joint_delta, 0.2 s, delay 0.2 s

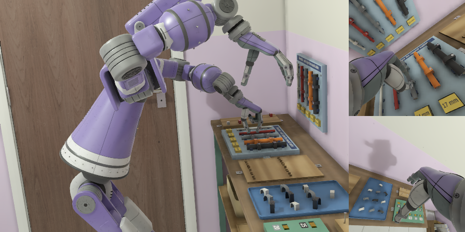R joints 41 112 9 110 97 -76 39, 423 -414 359, 0 0 -100, 96 -29 0, 96, tips 15 -12 123, 21 106 124, 4 106 125, -13 107 122. L joints 89 63 -80 123 39 -68 67, 487 210 42, 0 0 -100, -100 1 0, 10, tips 15 -29 124, 15 -65 126, 7 -43 72, -10 -40 65. Torso joints 442. Base. Camera 154 -1756 626, 1 97 -25, 100 -3 -8

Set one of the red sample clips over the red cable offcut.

R499499498501498501500500t500500500 L533563508403606596357501t500500500i500500500m500500502r500500500 T501 B500500500
